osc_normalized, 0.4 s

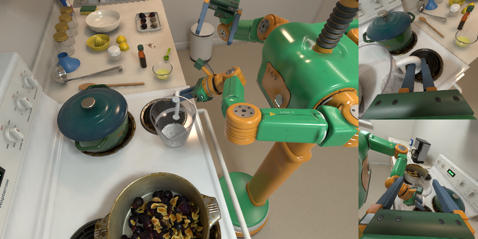R 273 -150 373, 45 84 -31, 89 -40 22, 80. L 386 -150 141, 70 -37 -61, -52 -85 -8, 14. Camera 469 374 716, -11 -59 -80, -98 19 -1

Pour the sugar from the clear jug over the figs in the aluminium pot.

[0.000, 0.000, 0.000, 0.000, 0.000, 0.000, -1.00, 0.157, 0.124, 0.181, -0.175, 0.044, 0.130, 1.00]
